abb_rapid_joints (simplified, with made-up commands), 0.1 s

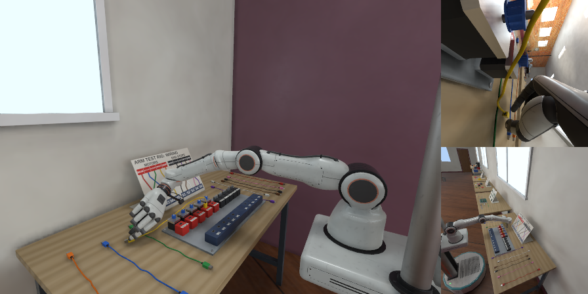R joints -4 79 36 -85 -100 38, 797 291 33, 42 64 -64, -78 61 11, 9, tips 21 45 176, 22 88 178, 9 62 106, -14 57 94, -30 55 85. Torso joints 520. Base. Camera 106 747 533, 52 -83 -19, -85 -53 2
MoveAbsJ [-4.1,78.6,36.3,-85.3,-99.8,37.8], v10, fine, tool0;
g_MoveTo 8.6;
Set_thumb [20.7,45.2,176.4];
Set_index [22.1,88.3,177.9];
Set_middle [9.0,61.9,105.6];
Set_ring [-14.1,57.2,93.7];
Set_little [-30.4,55.1,84.7];
Set_torso [520.4];
Set_base [0.0,0.0,0.0];

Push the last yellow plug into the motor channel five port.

MoveAbsJ [-4.0,80.8,34.9,-85.8,-99.1,36.8], v150, fine, tool0;
g_MoveTo 9.2;
Set_thumb [20.8,45.0,176.4];
Set_index [21.9,87.4,177.8];
Set_middle [8.8,62.0,105.8];
Set_ring [-14.3,57.3,93.4];
Set_little [-29.6,55.3,84.1];
Set_base [-0.1,0.1,0.0];
